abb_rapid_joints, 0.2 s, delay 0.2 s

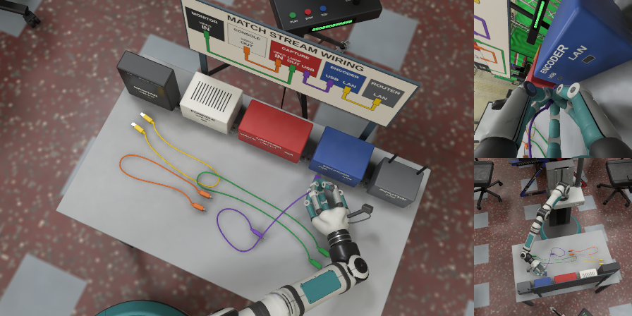R joints 40 80 45 87 75 85, 796 -294 59, 76 63 -19, -43 27 -86, 6, tips 0 -10 143, 7 -2 141, 6 8 142, -5 12 143, -11 -7 143. Torso joints 664. Base. Camera 388 -238 1403, 27 13 -95, 43 -91 0
MoveAbsJ [39.6,80.4,45.2,87.3,75.0,84.5], vmax, fine, tool0;
g_MoveTo 6.4;
Set_thumb [0.0,-10.4,142.6];
Set_index [7.0,-2.5,140.5];
Set_middle [5.8,8.0,141.6];
Set_ring [-4.6,12.4,142.9];
Set_little [-10.8,-7.1,143.0];
Set_torso [664.0];
Set_base [0.0,0.0,0.0];

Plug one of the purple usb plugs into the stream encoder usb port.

MoveAbsJ [39.1,83.6,39.8,87.3,74.4,87.4], vmax, fine, tool0;
g_MoveTo 0.0;
Set_thumb [0.0,1.5,134.7];
Set_index [-6.9,2.4,129.7];
Set_middle [-4.2,-5.9,129.6];
Set_ring [4.4,-6.6,128.9];
Set_little [7.5,2.9,129.5];
